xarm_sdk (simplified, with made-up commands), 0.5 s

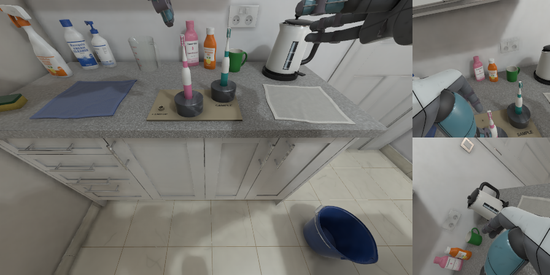R 649 -217 264, 65 74 -17, 67 -66 -33, 119, tips 21 -14 152, 30 130 154, 6 130 155. L 636 90 280, 12 -35 -93, -98 -18 -6, 20, tips 21 -30 153, 22 -86 155, 8 -54 93. Base. Camera 260 2 308, 68 2 -73, 2 -100 0
right.set_servo_cartesian([648.6, -216.5, 263.7, -116.8, -68.5, -16.0])
right.set_gripper_position(850)
right.move_thumb(21.3, -13.6, 151.9)
right.move_index(30.0, 129.6, 153.6)
right.move_middle(5.7, 130.2, 154.5)
left.set_servo_cartesian([635.9, 90.4, 279.8, -176.3, -21.5, -80.8])
left.set_gripper_position(142)
left.move_thumb(21.2, -29.8, 153.1)
left.move_index(22.3, -86.1, 155.0)
left.move_middle(8.4, -54.1, 92.6)
base.move(0.0, 0.0, 0.0)

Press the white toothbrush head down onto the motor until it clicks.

right.set_servo_cartesian([648.8, -216.2, 263.5, -116.9, -68.5, -15.9])
right.move_thumb(21.2, -13.5, 151.9)
left.set_servo_cartesian([605.6, 138.7, 282.6, -176.1, -33.2, -80.8])
left.move_thumb(21.1, -30.0, 153.1)
left.move_index(22.1, -86.1, 155.0)
left.move_middle(8.1, -54.1, 91.9)
